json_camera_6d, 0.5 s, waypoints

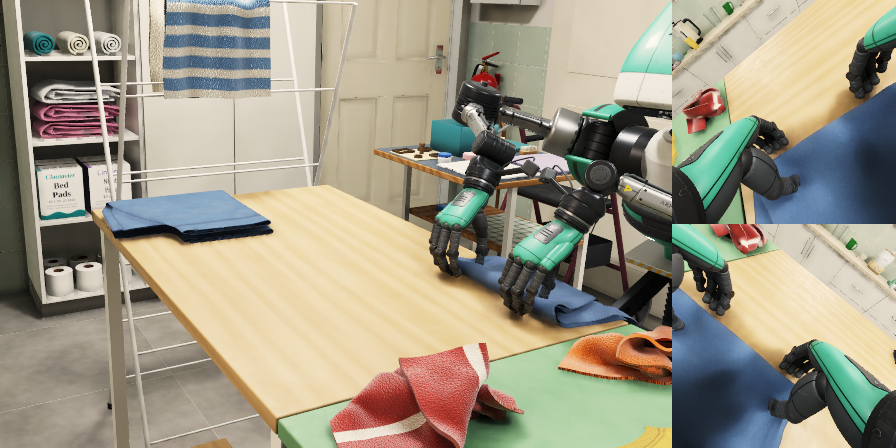R 240 74 1358, 11 97 24, -81 22 -55, 48, tips 15 16 124, 21 78 126, 4 78 126, -13 79 122, -27 80 109. L 313 120 1212, 1 91 42, 91 -18 37, 48, tips 15 -15 124, 21 -78 125, 4 -78 125, -13 -79 122, -28 -81 110. Base. Camera 478, 3 -96 -29
{"right": {"position": [0.240, 0.074, 1.358], "rotation": [0.581, 0.130, -0.803, -0.806, 0.225, -0.547], "gripper": 0.048, "thumb": [0.015, 0.016, 0.124], "index": [0.021, 0.078, 0.126], "middle": [0.004, 0.078, 0.126], "ring": [-0.013, 0.079, 0.122], "little": [-0.027, 0.080, 0.109]}, "left": {"position": [0.313, 0.120, 1.212], "rotation": [-0.410, -0.376, 0.831, 0.912, -0.176, 0.370], "gripper": 0.048, "thumb": [0.015, -0.015, 0.124], "index": [0.021, -0.078, 0.125], "middle": [0.004, -0.078, 0.125], "ring": [-0.013, -0.079, 0.122], "little": [-0.028, -0.081, 0.110]}, "base": [0.000, 0.000, 0.000]}

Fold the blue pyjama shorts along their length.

{"right": {"position": [0.239, 0.077, 1.358], "rotation": [0.582, 0.129, -0.803, -0.806, 0.227, -0.547], "gripper": 0.049, "thumb": [0.016, 0.015, 0.124], "index": [0.021, 0.078, 0.126], "middle": [0.004, 0.079, 0.126], "ring": [-0.013, 0.079, 0.122], "little": [-0.027, 0.081, 0.109]}, "left": {"position": [0.313, 0.123, 1.213], "rotation": [-0.410, -0.376, 0.831, 0.912, -0.179, 0.368], "gripper": 0.048, "thumb": [0.015, -0.015, 0.125], "index": [0.021, -0.078, 0.125], "middle": [0.004, -0.078, 0.125], "ring": [-0.013, -0.079, 0.122], "little": [-0.028, -0.081, 0.109]}, "base": [0.000, 0.000, 0.000]}
